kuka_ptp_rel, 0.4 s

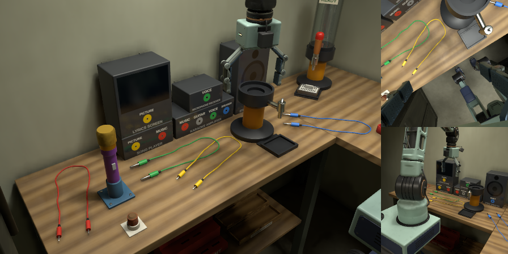R joints -26 16 -18 99 5 66 24, 481 86 265, -1 0 -100, -31 -95 0, 138. Torso joints 323. Base. Camera -98 719 671, 68 -50 -53, -59 -81 -1

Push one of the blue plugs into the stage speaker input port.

PTP_REL {A1 8.05, A2 8.88, A3 -2.73, A4 -7.91, A5 4.07, A6 -0.04, A7 -2.16}
